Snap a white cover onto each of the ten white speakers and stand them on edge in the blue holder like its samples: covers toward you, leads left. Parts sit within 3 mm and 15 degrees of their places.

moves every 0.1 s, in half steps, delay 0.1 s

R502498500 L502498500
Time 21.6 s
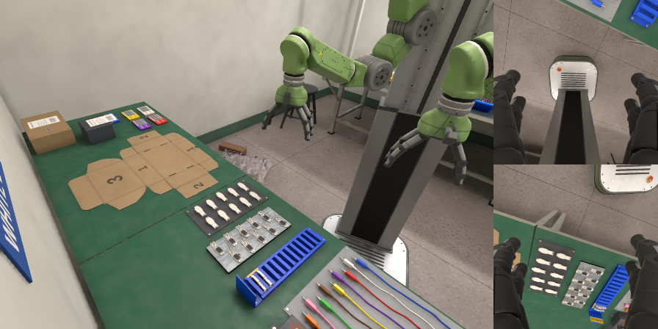C536 R536602442500600500589500454126t518426647i518574647m482574647r482426647e604563469 L610593379500600500411500546126t518574647i518426647m482426647r482574647e676550415

hold
hold
L504500502
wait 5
R502498498500498500500 L502498496500496500500t500499500i500501500m500501500r500499500
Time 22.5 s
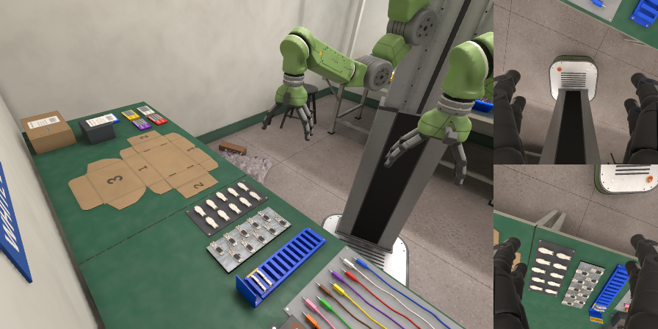C536 R536602442500600500589500454126t518426647i518574647m482574647r482426647e604563469 L610593379500600500411500546126t518574647i518426647m482426647r482574647e676550415

R497498477500488500500t500506500i500494500m500494500r500506500 L507490477500480500500t500494500i500506500m500506500r500494500
R490496450500474502500t500512500i500489500m500489500r500511500 L514482453500458500500t500488500i500512500m500512500r500488500
R486492422500460502500t500511500i500489500m500489500r500511500 L523474428500438502500t500489500i500512500m500512500r500488500
R489488402500452500500t500509499i500489499m500489499r500511499 L532468411500424500500t500491500i500511500m500511500r500489500
R496484391498448500500t500506500i500489500m500489500r500511500 L540464406500418500500t500494500i500511500m500511500r500489500
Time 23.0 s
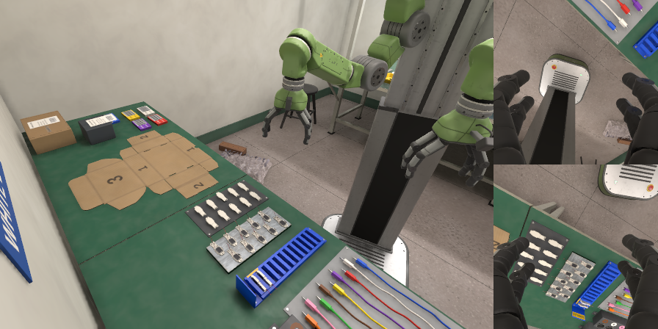C536 R534601429500600501597500475108t518438647i518562647m482562647r482438647e599563466 L614589368500600500401499512107t518562647i518438647m482438647r482562647e674549411

R507480388498446500500t500505500i500489500m500489500r500511500 L546462407498416500500t500495500i500511500m500511500r500489500
R517478387498446500500t500506500i500488500m500488500r500512500 L554460412498416500500t500495500i500511500m500511500r500489500
R527474387498446502500t500507500i500489498m500489498r500511498 L561458415498416500500t500493500i500511500m500511500r500489500
R539470388498446502500t500508500i500489494m500489494r500511494 L567460418500416498500t500492500i500511500m500511500r500489500
R549468389498448500500t500508500i500488488m500488488r500512488 L568460424500420498500t500491500i500512500m500512500r500488500
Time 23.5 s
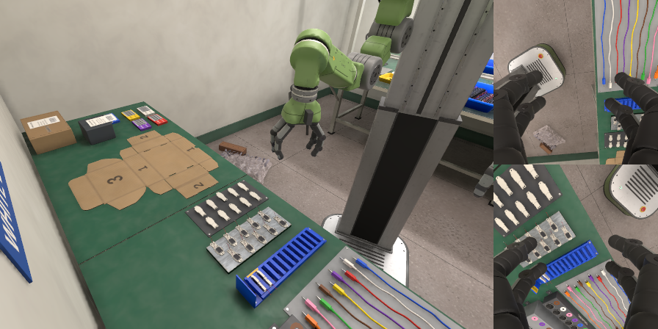C536 R537596399500600501597500523081t518448647i518545646m482545646r482455646e589557453 L627579343499600500421500439082t518552647i518454647m482454647r482546647e673544401

R559466391498448500500t500508498i500488486m500488486r500512486 L558466441498436500500t500491500i500512500m500512500r500488500
R566464394498446500500t500509494i500489489m500489489r500511489 L541476461498454500500t500491500i500512500m500512500r500488500
R577462401498446500500t500509491i500490495m500490495r500510495 L522488483500476500500t500492500i500512500m500512500r500488500
R585460406498448500500t500510487i500490498m500490498r500510498 Lt500490500i500513500m500513500r500487500
R596458412498448500500t500511490i500495500m500495500r500505500 Lt500488500i500513500m500513500r500487500
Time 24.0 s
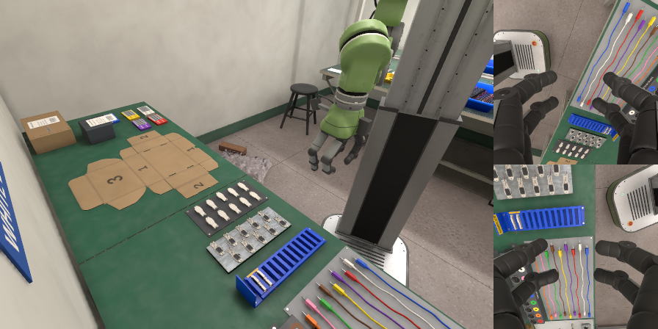C536 R555587371499600501575500566049t518462640i518527631m482527631r482473631e588549438 L638572332499600501455500411051t518539647i518472647m482472647r482528647e675538394

R599456420498448498500t500509493i500496500m500496500r500504500 Lt500488500i500506500m500506500r500494500
R584464440498458498500t500508497 Lt500487500i500506500m500506500r500494500
R561474462496472499500t500508499 Lt500490499i500502499m500502499r500498499
R532486484498486500500t500500499i500496499m500496499r500504499 Lt500492497i500515495m500515495r500485495
R510494497t500502498i500490496m500490496r500510496 Lt500498500i500501500m500501500r500499500
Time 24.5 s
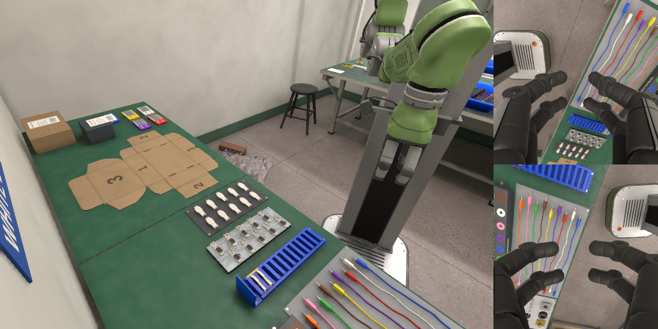C536 R576579355499600500547500589029t518476631i518522631m482522631r482478631e593541426 L638573332500600500454500411022t518521647i518482647m482482647r482518647e675538394

Rt500501500i500499500m500499500r500501500 Lt500497499i500504499m500504499r500496499
Rt500506499i500496498m500496498r500504498 Lt500487496i500514494m500514494r500486494
Rt500502501i500505502m500505502r500495502 Lt500498501i500496501m500496501r500504501
Re501486506
Re500486502 L504498502t500506503
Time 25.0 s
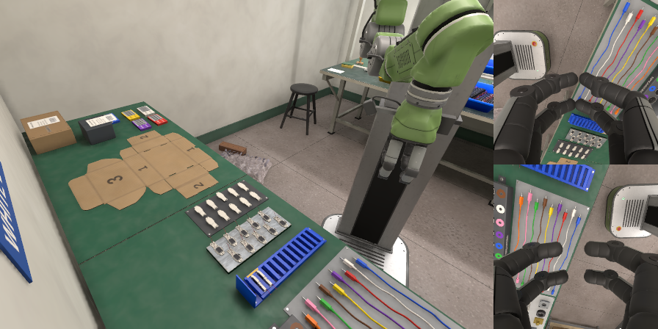C536 R576579355500600500546500589023t518479630i518518629m482518629r482482629e594540426 L638572332500600500454500411005t518513645i518491644m482491644r482509644e675538394

hold
Ri500501500m500501500
Rr500499500
hold
hold
B502499496
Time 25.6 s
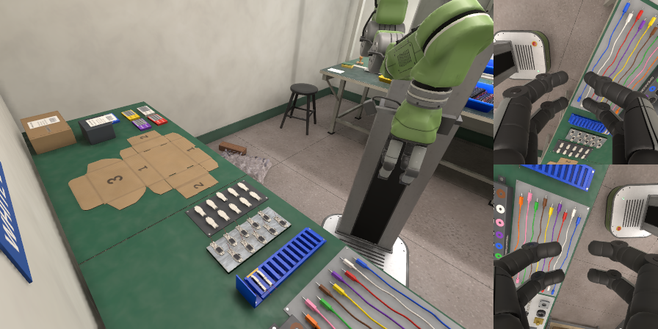C536 R576579355500600500546500589027t518478630i518521630m482521630r482479631e594539426 L638572332500600500454500411018t518517647i518483646m482483646r482517646e675538394

B510494484
B520488467
B529482451
B536477440
B540474433
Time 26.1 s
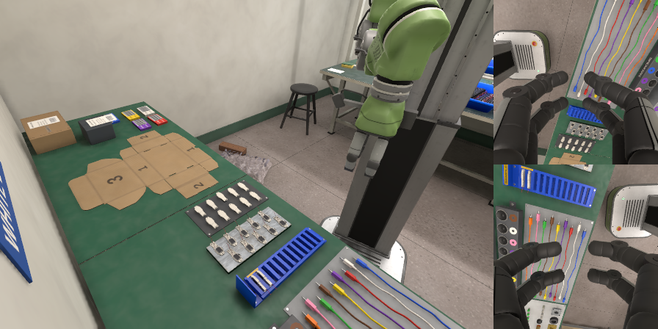C536 R557578359499600500555500583027t518478630i518521630m482521630r482478631e583539427 L616572330499600500445500417018t518517647i518483646m482483646r482517646e661538388

B541473431
B538475434
B533478443
B525484456
B516490472
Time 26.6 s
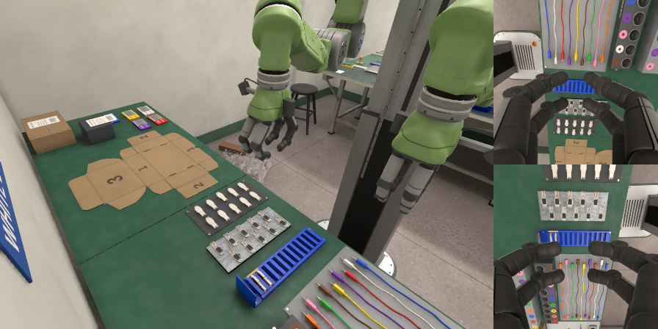C536 R511579374500600500573500568027t518478630i518521630m482521630r482478631e556539435 L562573332500600500427500432018t518517647i518483646m482483646r482517646e622538379

B506496488
hold
hold
hold
hold
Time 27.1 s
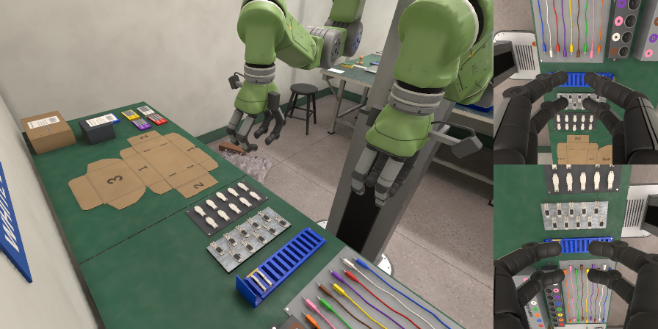C536 R508578378500600500575500566027t518478630i518521630m482521630r482478631e550539438 L558572334499600500425500434018t518517647i518483646m482483646r482517646e614538379

hold
hold
hold
hold
hold
